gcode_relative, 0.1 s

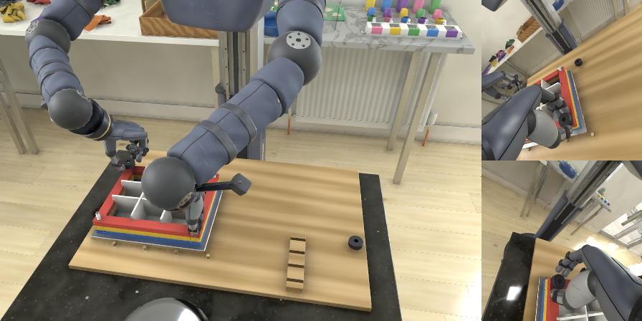R 444 -56 81, 0 0 -100, -98 19 0, 30, tips 15 24 125, 24 69 126, 6 69 125, -10 40 66, -21 39 59. L 559 172 82, 0 0 -100, 90 43 0, 19, tips 16 -29 124, 25 -63 125, 6 -63 125, -10 -43 56, -22 -42 51. Base. Camera 994 453 635, -72 -30 -62, -37 93 -2

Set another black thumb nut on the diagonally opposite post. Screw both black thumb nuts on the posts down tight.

T1 G91 G1 X0.3 Y-0.4 Z0.1 A0.0 B0.0 C-0.2 S18.9
T1 M100 (thumb) 0.1 3.4 0.0
T1 M100 (index) 0.0 -3.1 0.0
T1 M100 (middle) 0.0 -2.5 0.0
T2 G91 G1 X-0.1 Y-0.1 Z-0.4 A-0.1 B0.0 C1.5 S4.6
T2 M100 (thumb) -0.5 12.9 5.0
T2 M100 (index) 1.5 -7.0 2.6
T2 M100 (middle) 0.3 -4.8 2.3
